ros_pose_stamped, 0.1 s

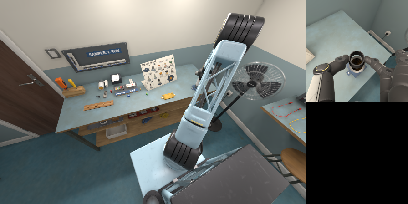R 578 -684 176, 42 -52 -74, -78 -63 0, 40, tips 0 -33 176, 30 112 167, 0 30 178, -30 112 166. Base. Camera 8 170 858, 55 -27 -79, -43 -90 0
pose: {position: {x: 0.5779, y: -0.6836, z: 0.1758}, orientation: {x: 0.843, y: -0.400, z: 0.325, w: 0.154}}
gripper: {position: 0.0400}
thumb: {thumb_x: 0.0000, thumb_y: -0.0334, thumb_z: 0.1761}
index: {index_x: 0.0303, index_y: 0.1122, index_z: 0.1668}
middle: {middle_x: 0.0000, middle_y: 0.0299, middle_z: 0.1781}
ring: {ring_x: -0.0303, ring_y: 0.1123, ring_z: 0.1665}
base: {forward: 0.0000, left: 0.0000, turn_left: 0.000}

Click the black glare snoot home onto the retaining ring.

pose: {position: {x: 0.5693, y: -0.6763, z: 0.1676}, orientation: {x: 0.843, y: -0.400, z: 0.325, w: 0.154}}
gripper: {position: 0.0247}
thumb: {thumb_x: 0.0000, thumb_y: -0.0274, thumb_z: 0.1741}
index: {index_x: 0.0303, index_y: 0.1051, index_z: 0.1708}
middle: {middle_x: 0.0000, middle_y: 0.0210, middle_z: 0.1761}
ring: {ring_x: -0.0303, ring_y: 0.1042, ring_z: 0.1715}
base: {forward: -0.0001, left: 0.0000, turn_left: 0.000}
